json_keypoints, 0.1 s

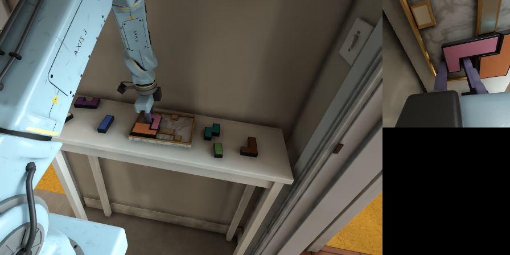R 584 -37 880, 0 -14 -99, -100 -6 0, 29. Camera -17 -231 1351, 77 7 -64, 16 -98 9
{"arm": {"points": [583.7, -20.2, 999.1, 608.9, -35.9, 880.2, 559.7, -39.1, 880.5]}}

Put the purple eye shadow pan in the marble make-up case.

{"arm": {"points": [583.6, -20.0, 1010.1, 608.9, -35.9, 891.2, 559.7, -39.1, 891.4]}}
